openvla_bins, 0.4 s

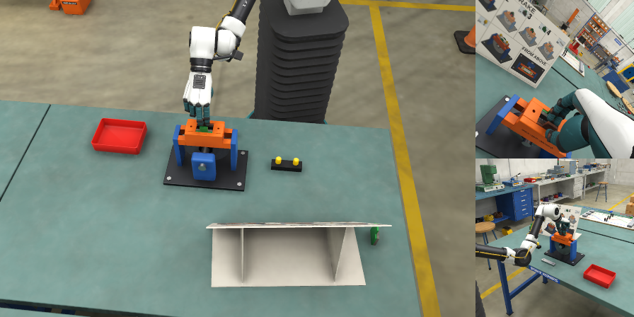R -97 -119 1203, -2 68 73, -9 73 -68, 12, tips 15 34 124, 24 60 126, 6 60 125, -10 40 66, -21 39 60. Base. Camera 1946, 0 -61 -79

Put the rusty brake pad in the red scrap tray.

128 129 128 128 128 128 7 128 132 128 128 124 128 128 124 127 128 128 128 128 128 128 128 128 128
